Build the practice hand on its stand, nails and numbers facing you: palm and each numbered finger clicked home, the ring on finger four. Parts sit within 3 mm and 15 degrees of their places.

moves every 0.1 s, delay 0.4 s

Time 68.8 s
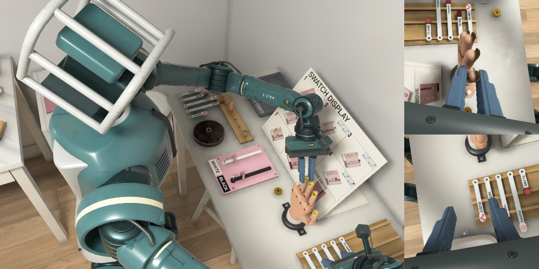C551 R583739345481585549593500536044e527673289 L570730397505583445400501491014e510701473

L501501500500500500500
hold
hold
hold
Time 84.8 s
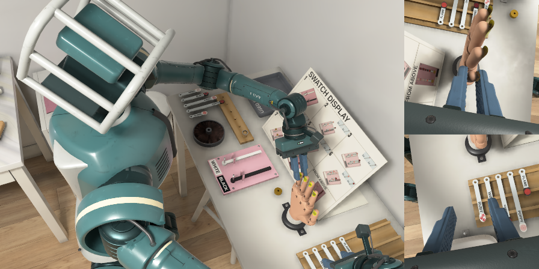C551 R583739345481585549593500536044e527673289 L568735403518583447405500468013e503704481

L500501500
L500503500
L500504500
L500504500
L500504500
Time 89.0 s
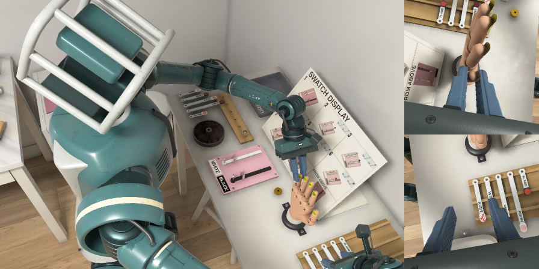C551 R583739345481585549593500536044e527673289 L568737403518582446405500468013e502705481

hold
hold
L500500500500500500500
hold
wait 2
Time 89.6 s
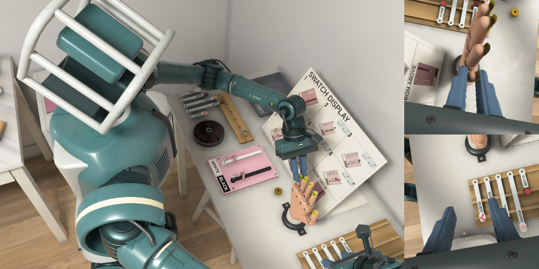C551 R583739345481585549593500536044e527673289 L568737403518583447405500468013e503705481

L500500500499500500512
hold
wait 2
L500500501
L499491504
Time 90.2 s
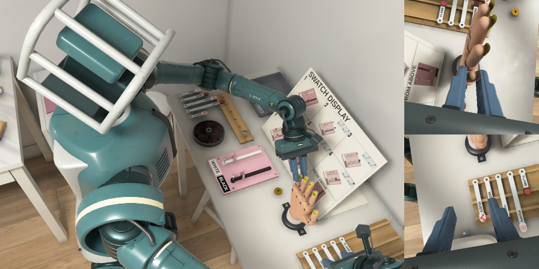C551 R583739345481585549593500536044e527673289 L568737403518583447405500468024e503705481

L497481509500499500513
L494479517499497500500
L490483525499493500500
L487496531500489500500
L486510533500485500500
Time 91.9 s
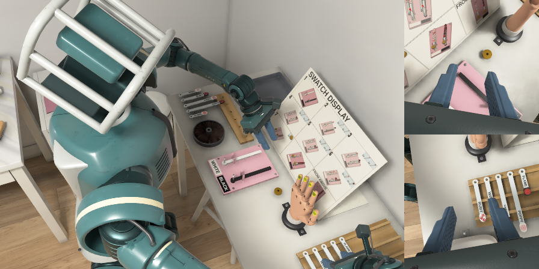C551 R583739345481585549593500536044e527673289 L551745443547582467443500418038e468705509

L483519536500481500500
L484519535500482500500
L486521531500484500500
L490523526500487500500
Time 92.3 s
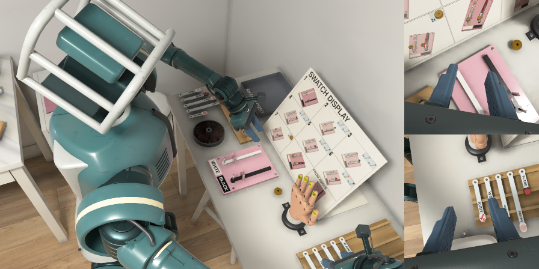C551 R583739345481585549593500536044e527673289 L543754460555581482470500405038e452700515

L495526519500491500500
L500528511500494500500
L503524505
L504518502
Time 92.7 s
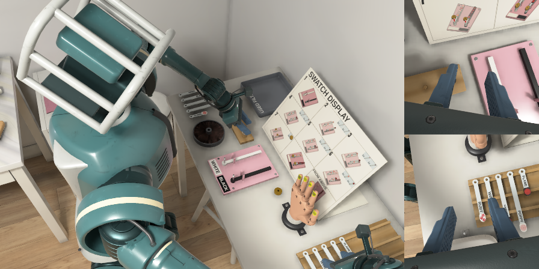C551 R583739345481585549593500536044e527673289 L537763474558581496495499400038e445698516

L503511500
hold
hold
hold
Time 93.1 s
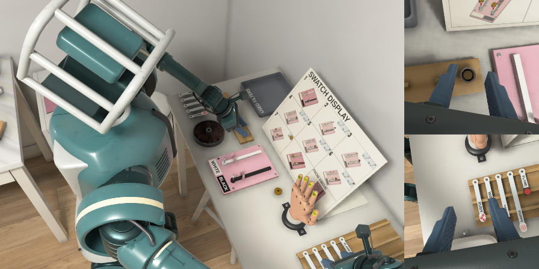C551 R583739345481585549593500536044e527673289 L537774478558581501502499400038e444704514

hold
L501500502
L501500503500500500462
L501500502
hold
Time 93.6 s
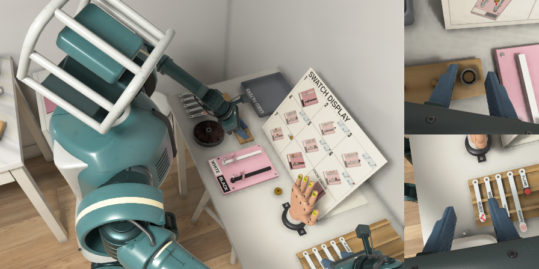C551 R583739345481585549593500536044e527673289 L538775478558581501502499400038e445705513

hold
hold
hold
L500498500
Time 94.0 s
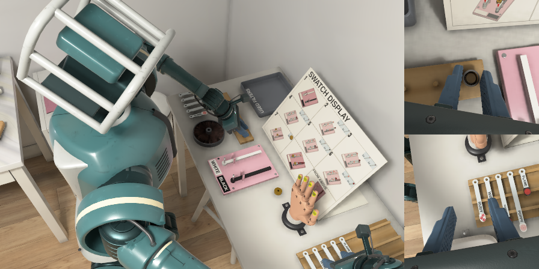C551 R583739345481585549593500536044e527673289 L538776479558581501502499400021e445705513

L500490500
L500480499
L502467496500501500500
L505459490500504500500
L510461478500510500500
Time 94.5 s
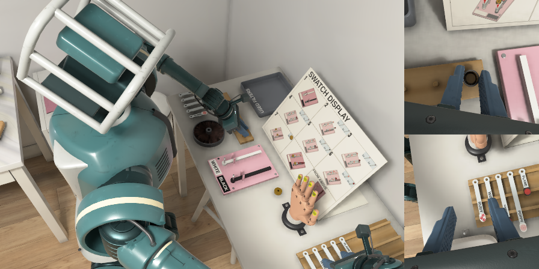C551 R583739345481585549593500536044e527673289 L538775479558581501502499400021e445704513

L514469466500515500500e519500499
L517474458500517501500
L518474456500519500500
L518475456500519500500
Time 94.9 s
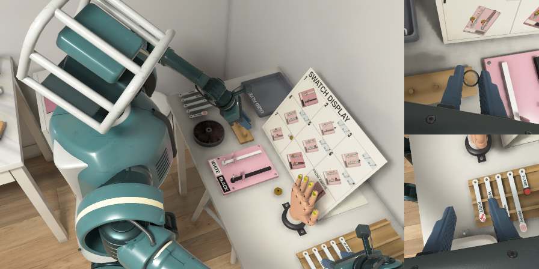C551 R583739345481585549593500536044e527673289 L540760476558581498498500400021e445699516

L518475455500519500500
L518475455500519500500
L517475456500519500500
L517475457499519500500
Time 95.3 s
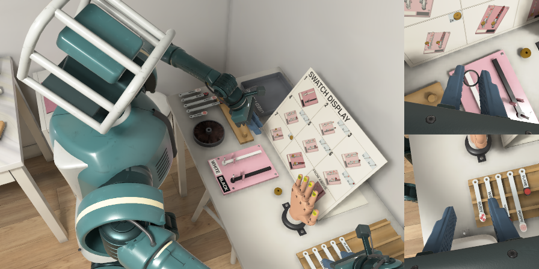C551 R583739345481585549593500536044e527673289 L548748456555581482469500405021e458703513

L517475457499519500500
L517475457500519500500
L517474456500519500500
L517474456500519500500
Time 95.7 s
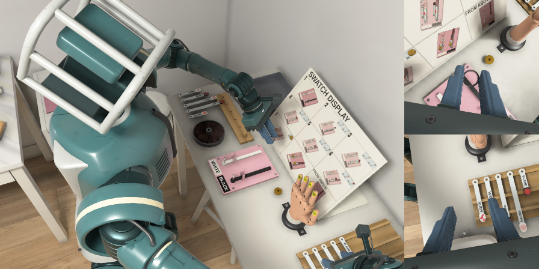C551 R583739345481585549593500536044e527673289 L555737437548581467443500418021e474706506

L516475457500519500500
L516475458500518500500
L516477459500518499500
L514487465499515499500
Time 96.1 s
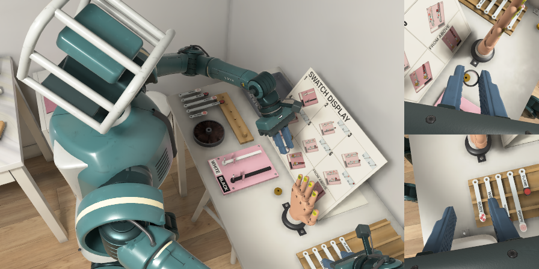C551 R583739345481585549593500536044e527673289 L562726419536582455422499437021e492704495

L511497473499510500500
L507506483500505500500
L503510491
L501508497
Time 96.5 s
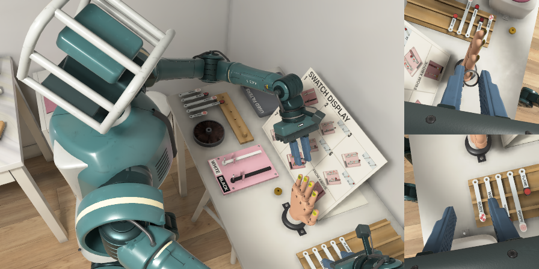C551 R583739345481585549593500536044e527673289 L569717402523581447409500459021e506699481

L500503499
hold
L500500500
hold
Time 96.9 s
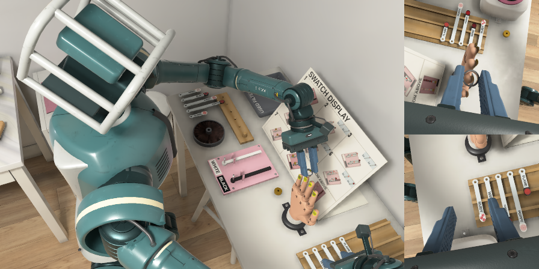C551 R583739345481585549593500536044e527673289 L570720397521582446407500464021e508699477

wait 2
L501502501
L501504501
L500505501
L500505501
L500506500
L500506500
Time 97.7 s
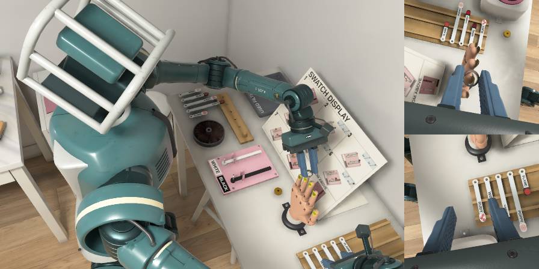C551 R583739345481585549593500536044e527673289 L571721397521581446407500463021e508700477

L500506500
L500506500
L500505500
hold
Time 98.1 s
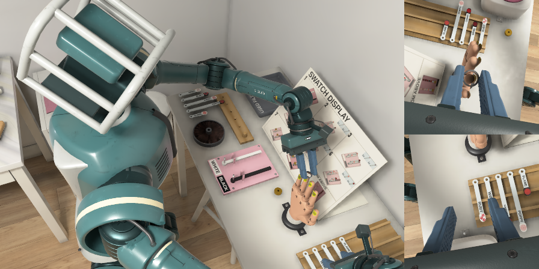C551 R583739345481585549593500536044e527673289 L571723397521581446407500463021e507701477

hold
hold
L500506500
L500513500
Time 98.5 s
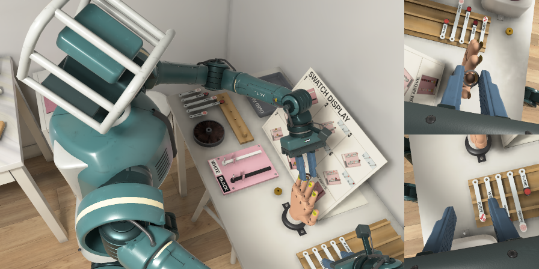C551 R583739345481585549593500536044e527673289 L571725397521581446407500463021e507702477

L500522500
L500526501
L500528501
L500525501
L500521500
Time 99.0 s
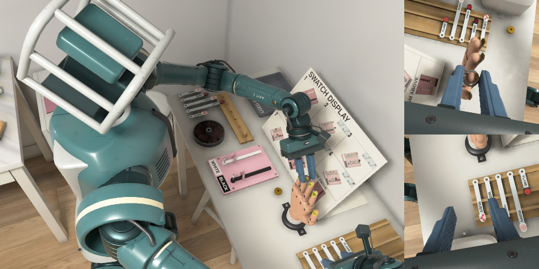C551 R583739345481585549593500536044e527673289 L571730397521581446407500463021e506704477

L500514500
L500507501
hold
hold
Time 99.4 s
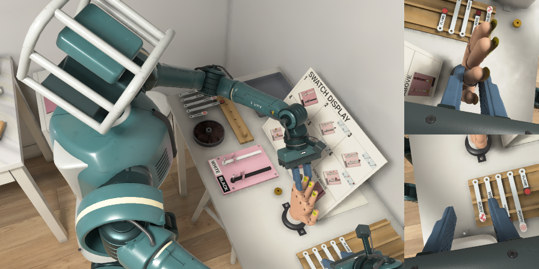C551 R583739345481585549593500536044e527673289 L571741397521581446407500463021e504708476

L500500500500500500514
hold
hold
hold
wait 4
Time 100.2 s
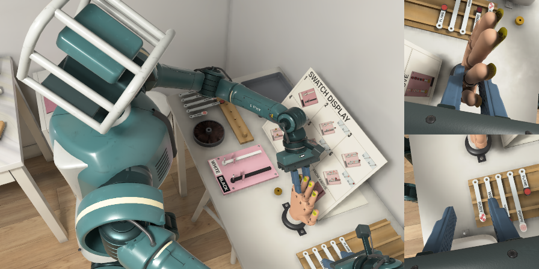C551 R583739345481585549593500536044e527673289 L571743397521581445407499463021e503709476

L500496502
L498490506
L495480513
L492469520
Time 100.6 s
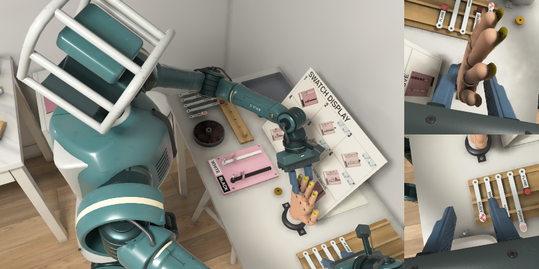C551 R583739345481585549593500536044e527673289 L571743397521581446407499463035e503709476

L489461525
L485456526
L478457524500500500525
L469461519
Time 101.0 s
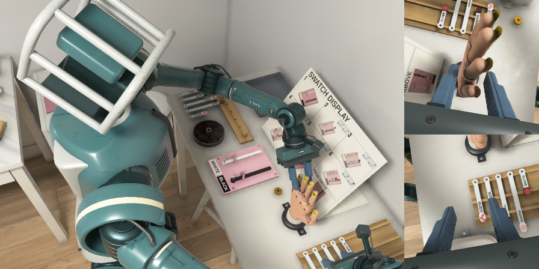C551 R583739345481585549593500536044e527673289 L569737401521581446407500463035e502706481

L466468513
L469477508
L479486503
L490494501
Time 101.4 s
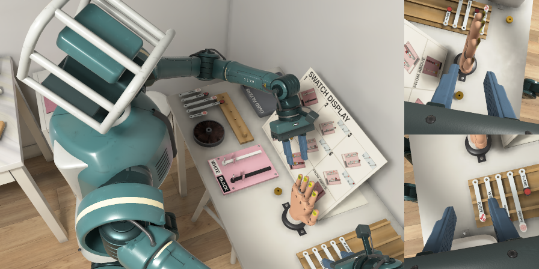C551 R583739345481585549593500536044e527673289 L562719411522581446407500463042e498699492

hold
hold
hold
hold
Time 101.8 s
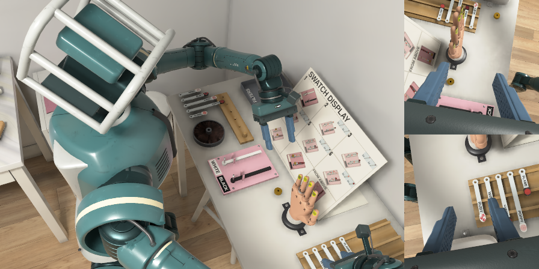C551 R583739345481585549593500536044e527673289 L550710415522581446407501463060e495697497

hold
hold
hold
hold
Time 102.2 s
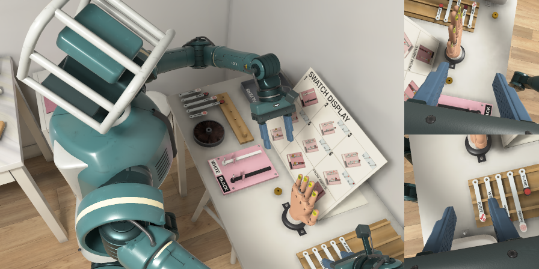C551 R583739345481585549593500536044e527673289 L550710415521581446407500463060e495697497

hold
hold
hold
hold
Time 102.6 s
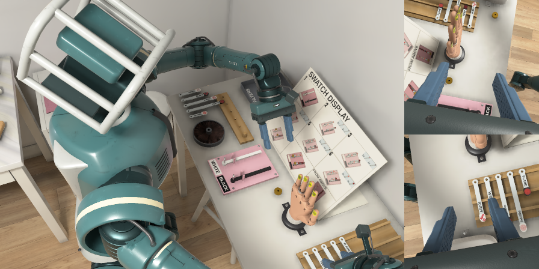C551 R583739345481585549593500536044e527673289 L550710415521581446407500463060e495697497

done
